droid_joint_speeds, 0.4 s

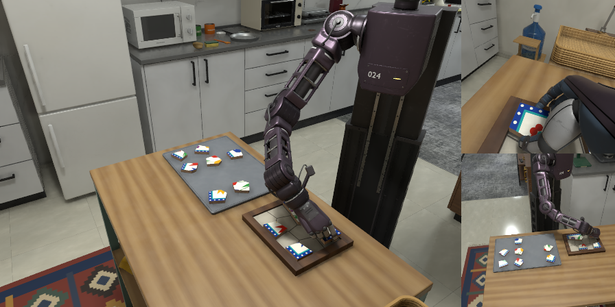R joints 38 19 -49 64 85 -64 -32, 467 16 40, -42 26 -87, 53 85 0, 27, tips 12 11 104, 13 63 105, 5 38 53, -9 36 47, -18 35 43. Torso joints 776. Base. Camera 1174 198 683, -71 -49 -50, -56 83 -2

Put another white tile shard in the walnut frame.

[-0.01, -0.02, 0.00, -0.05, 0.00, 0.01, -0.05, 0.86, 0.000, 0.000, 0.000, 0.000, 0.000, 0.000, 0.000, 0.000, 0.000, 0.000, 0.000, 0.000, 0.000, 0.000, 0.000, 0.000, 0.000, 0.000, 0.000]
